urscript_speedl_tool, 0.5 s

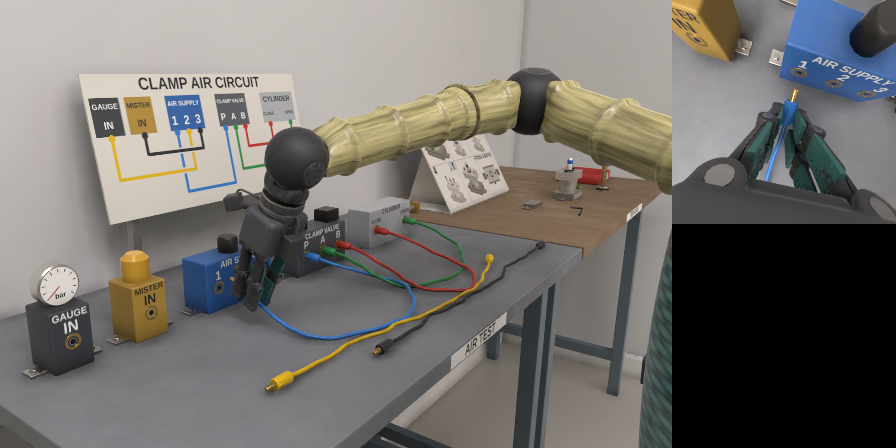R -128 323 862, -33 91 25, 61 0 79, 15. Camera 377, 0 25 97, 100 0 0

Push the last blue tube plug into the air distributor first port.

speedl(in_tool([0.008, 0.002, 0.007, 0.01, -0.25, 0.00]), a=5)
rq_move(254)
